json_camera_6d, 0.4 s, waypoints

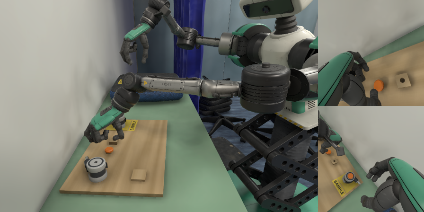R -86 -174 779, 2 92 39, -92 17 -36, 40, tips 15 19 124, 24 74 126, 6 74 125, -10 40 66, -21 39 60. L -170 118 656, 1 92 40, 98 -10 20, 27, tips 16 -18 107, 16 -76 108, 6 -43 75, -10 -40 66, -21 -39 60. Camera 412, -2 -92 -39
{"right": {"position": [-0.086, -0.174, 0.779], "rotation": [0.393, 0.350, -0.851, -0.919, 0.168, -0.356], "gripper": 0.040, "thumb": [0.015, 0.019, 0.124], "index": [0.024, 0.074, 0.126], "middle": [0.006, 0.074, 0.125], "ring": [-0.010, 0.040, 0.066], "little": [-0.021, 0.039, 0.060]}, "left": {"position": [-0.170, 0.118, 0.656], "rotation": [-0.222, -0.385, 0.896, 0.975, -0.101, 0.198], "gripper": 0.027, "thumb": [0.016, -0.018, 0.107], "index": [0.016, -0.076, 0.108], "middle": [0.006, -0.043, 0.075], "ring": [-0.010, -0.040, 0.066], "little": [-0.021, -0.039, 0.060]}}

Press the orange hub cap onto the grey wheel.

{"right": {"position": [-0.086, -0.174, 0.779], "rotation": [0.393, 0.350, -0.851, -0.920, 0.168, -0.355], "gripper": 0.040, "thumb": [0.015, 0.019, 0.124], "index": [0.024, 0.074, 0.125], "middle": [0.006, 0.075, 0.125], "ring": [-0.010, 0.040, 0.065], "little": [-0.022, 0.040, 0.058]}, "left": {"position": [-0.166, 0.151, 0.669], "rotation": [-0.222, -0.385, 0.896, 0.975, -0.101, 0.198], "gripper": 0.020, "thumb": [0.017, -0.020, 0.107], "index": [0.017, -0.071, 0.108], "middle": [0.006, -0.043, 0.074], "ring": [-0.010, -0.040, 0.066], "little": [-0.021, -0.039, 0.059]}}
